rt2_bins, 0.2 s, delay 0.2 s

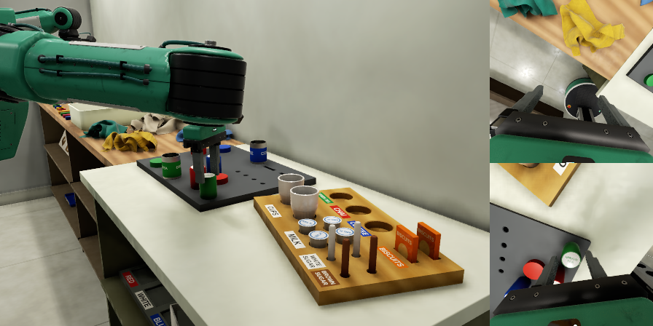R 424 -382 74, 1 0 -100, -98 -19 -1, 55. L 517 287 241, 0 0 -100, 0 -100 0, 110. Base. Camera -272 -1045 378, 75 60 -28, 62 -79 -2

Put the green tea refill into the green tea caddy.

0 128 128 128 128 128 128 167 128 128 128 128 128 128 0 128 128 128
